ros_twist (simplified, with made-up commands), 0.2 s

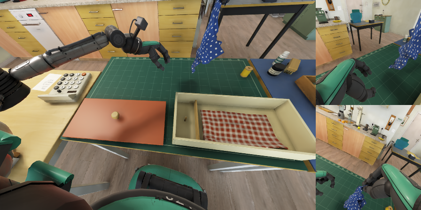R 618 -36 338, 4 30 -95, 98 17 10, 0, tips 16 40 125, 25 48 125, 6 45 124, -10 43 56, -22 42 51. L 595 129 125, -6 -57 -82, -99 15 -4, 37, tips 15 -21 124, 23 -72 125, 6 -74 125, -10 -40 65, -21 -39 59. Base. Camera 187 23 421, 52 21 -83, 27 -96 -7

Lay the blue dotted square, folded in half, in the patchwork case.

right_twist: {linear: {x: 0.000, y: 0.012, z: -0.007}, angular: {x: 0.01, y: -0.02, z: -0.54}}
right_gripper: {position: 0.000}
right_thumb: {thumb_x: 0.000, thumb_y: 0.000, thumb_z: 0.000}
right_index: {index_x: 0.000, index_y: 0.000, index_z: 0.000}
right_middle: {middle_x: 0.000, middle_y: 0.000, middle_z: 0.000}
right_ring: {ring_x: 0.000, ring_y: 0.000, ring_z: 0.000}
right_little: {little_x: 0.000, little_y: 0.000, little_z: 0.000}
left_twist: {linear: {x: -0.040, y: -0.033, z: 0.035}, angular: {x: -0.17, y: -0.01, z: 0.42}}
left_gripper: {position: 0.028}
left_thumb: {thumb_x: 0.003, thumb_y: -0.031, thumb_z: -0.009}
left_index: {index_x: 0.001, index_y: 0.017, index_z: -0.007}
left_middle: {middle_x: 0.000, middle_y: 0.017, middle_z: -0.007}
left_ring: {ring_x: -0.003, ring_y: 0.000, ring_z: -0.003}
left_little: {little_x: -0.002, little_y: 0.000, little_z: -0.009}
cmd_vel: {linear: {x: 0.000, y: 0.000}, angular: {z: 0.00}}
